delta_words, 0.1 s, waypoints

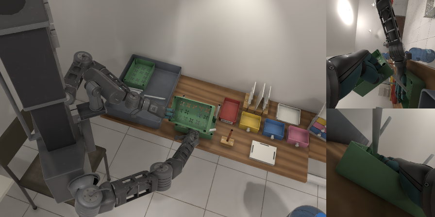R 274 1523 1066, 14 86 50, 25 -52 82, 28, tips 55 104 75, 27 144 97, 4 149 104, -18 145 97. L 128 1341 1006, 77 56 32, -58 40 71, 0, tips 16 -41 123, 22 -53 125, 5 -52 125, -12 -51 122. Base. Camera 1500, 5 79 61, 100 -6 0

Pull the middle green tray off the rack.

R left 10 down 28 near 5 tipnear 2 tipleft 1 close 15i499488512m500502499r499493507 L right 3 up 28 away 6 tipnear 6 ccw 1 tipleft 4t505461477i498523487m500512493r501507497 B500500500
